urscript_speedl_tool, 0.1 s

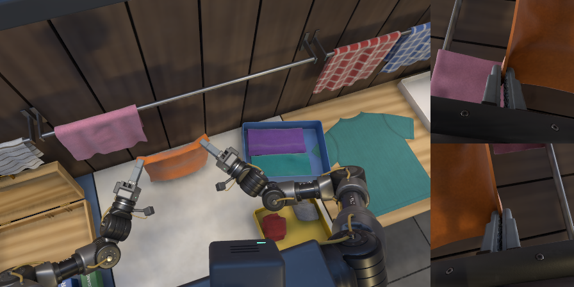R -34 959 440, -79 -17 59, 7 -98 -18, 3. L -234 958 368, 31 -16 94, -7 98 19, 6. Camera 1284, 0 91 42, 100 0 0

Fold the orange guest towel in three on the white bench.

speedl(in_tool([0.052, -0.063, -0.084, 0.42, 0.22, 0.34]), a=5) # right
rq_move(250) # right
speedl(in_tool([0.066, 0.045, -0.079, -0.47, 0.10, -0.48]), a=5) # left
rq_move(242) # left
